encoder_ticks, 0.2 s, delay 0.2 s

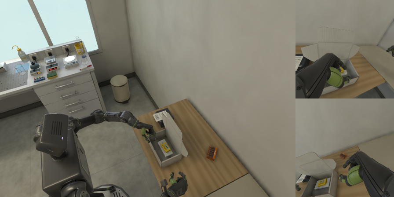R joints 27 65 -16 113 73 -46 71, 527 -259 1105, 28 80 -53, 94 -34 -2, 12, tips 15 28 125, 15 66 126, 6 43 75, -10 40 67, -21 39 60. L joints 43 34 -40 113 52 -58 67, 508 22 1051, 0 -76 -65, -100 5 -5, 12, tips 14 -28 124, 15 -66 125, 6 -43 74, -10 -40 66, -21 -39 59. Torso joints 461. Base. Camera 266 -598 2106, 25 66 -71, 91 -41 -5
2350,2788,1868,3336,2879,1529,2858,12,15,28,125,15,66,126,6,43,75,-10,40,67,-21,39,60,2534,2439,1595,3336,2636,1392,2813,12,14,-28,124,15,-66,125,6,-43,74,-10,-40,66,-21,-39,59,461,0,0,2048

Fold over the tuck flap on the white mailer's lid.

2562,2582,1785,3113,3023,1471,2582,12,14,28,125,15,67,126,6,43,75,-10,40,67,-21,39,60,2568,2501,1670,3195,2899,1471,2589,12,14,-27,124,15,-66,125,6,-43,74,-10,-40,66,-21,-39,59,461,0,0,2048
